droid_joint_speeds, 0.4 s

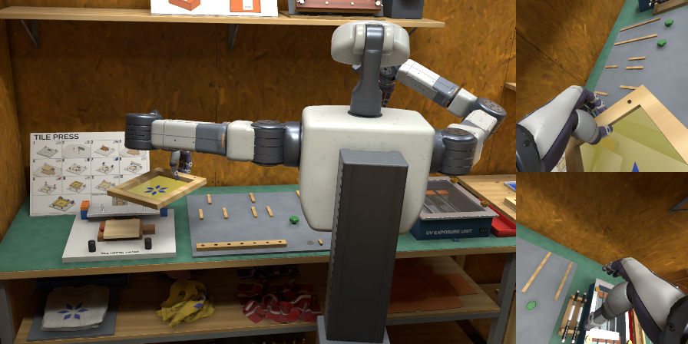R joints 91 33 -67 97 -119 95 -124, 612 -125 405, 0 0 -100, 100 0 0, 96, tips 15 -12 123, 21 106 124, 4 106 125, -13 107 122, -28 104 102. L joints 83 78 -95 73 122 -55 -50, 535 524 181, -7 -4 -100, -83 55 3, 22, tips 16 -26 125, 21 -64 125, 5 -63 125, -13 -63 121, -28 -61 109. Torso joints 820. Base. Camera -1201 210 869, 93 3 -36, 4 -100 4

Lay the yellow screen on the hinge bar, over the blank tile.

[-0.01, 0.00, 0.00, 0.00, 0.00, 0.00, 0.00, 0.00, 0.000, 0.000, 0.000, 0.000, 0.000, 0.000, 0.000, 0.000, 0.000, 0.000, 0.000, 0.000, 0.000, 0.000, 0.000, 0.08, 0.12, -0.19, -0.27, 0.00, 0.17, 0.28, 0.92, 0.000, 0.000, 0.000, 0.000, 0.000, 0.000, 0.000, 0.000, 0.000, 0.000, 0.000, 0.000, 0.000, 0.000, 0.000, 0.003, 0.000, 0.000, 0.000]
